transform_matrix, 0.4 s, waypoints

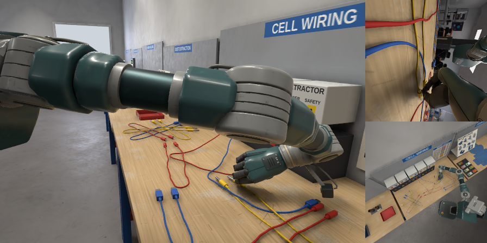R 407 -431 21, 41 68 -61, -85 52 0, 0, tips 10 43 121, 17 49 123, 6 44 69, -10 40 61, -21 40 55. Base. Camera -191 -555 339, 87 43 -25, 45 -89 1
matrix: -0.319 -0.854 0.412 0.407 -0.521 0.521 0.676 -0.431 -0.792 0.001 -0.611 0.021; gripper: 0.000; thumb: 0.010 0.043 0.121; index: 0.017 0.049 0.123; middle: 0.006 0.044 0.069; ring: -0.010 0.040 0.061; little: -0.021 0.040 0.055
base: 0.000 0.000 0.000

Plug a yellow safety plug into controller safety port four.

matrix: -0.322 -0.853 0.411 0.407 -0.522 0.522 0.674 -0.432 -0.790 0.002 -0.613 0.018; thumb: 0.016 0.043 0.123; index: 0.017 0.050 0.124; middle: 0.006 0.044 0.074; ring: -0.010 0.040 0.066; little: -0.021 0.039 0.060
